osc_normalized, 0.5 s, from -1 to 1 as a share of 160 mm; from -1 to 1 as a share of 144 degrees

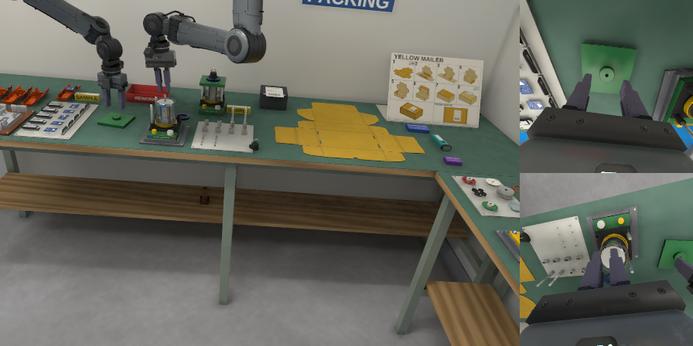R 143 4 990, -10 -10 -99, -1 99 -10, 16. L 242 211 870, 0 0 -100, -26 -97 0, 50. Base. Camera -1240 -282 1501, 86 -5 -51, 0 -100 9

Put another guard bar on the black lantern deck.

[0.379, -0.740, -0.154, -0.030, 0.031, -0.001, 0.52, 0.000, 0.000, 0.000, 0.000, 0.000, 0.000, -0.06, 0.000, 0.000, 0.000]
